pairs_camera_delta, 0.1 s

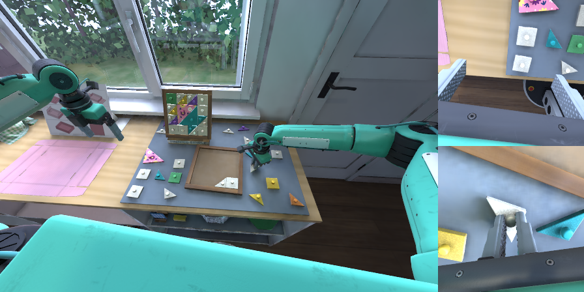R 175 93 717, -1 66 75, -40 -69 60, 13. L -414 -39 529, 0 66 75, 99 11 -10, 110. Base. Head 9 49. Camera 1401, 0 -66 -75

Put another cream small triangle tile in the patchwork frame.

R: position x=-13 y=-19 z=-13 rotation rx=-0.1 ry=+0.0 rz=+0.0 grip=-5 | L: position x=+0 y=+0 z=+0 rotation rx=+0.0 ry=+0.0 rz=+0.0 | base forward=+0 left=+0 turn_left=+0.0
